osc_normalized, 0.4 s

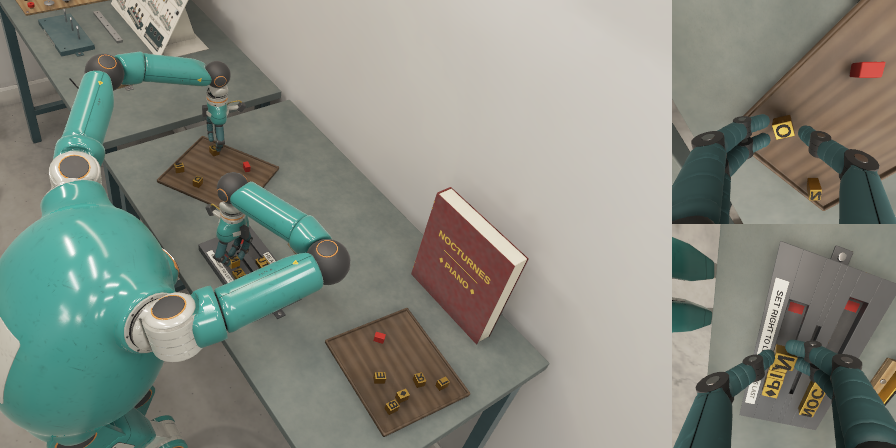R 351 14 64, 1 0 -100, 95 31 0, 15, tips 0 -18 145, 12 10 144, -12 18 147. L 550 438 49, -1 0 -100, -30 -95 0, 31, tips 0 25 145, 12 -24 146, -12 -23 146. Base. Camera -229 -929 1336, 49 51 -71, 79 -59 12

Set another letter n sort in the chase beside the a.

[0.005, 0.000, -0.041, 0.000, 0.000, 0.000, 1.00, 0.000, 0.000, 0.000, 0.000, 0.000, 0.000, 0.000, 0.000, 0.000, 0.001, 0.000, -0.020, 0.000, 0.000, 0.000, 0.51, 0.000, 0.000, 0.000, 0.000, 0.000, 0.000, 0.000, 0.000, 0.000, 0.000, 0.000, 0.000]
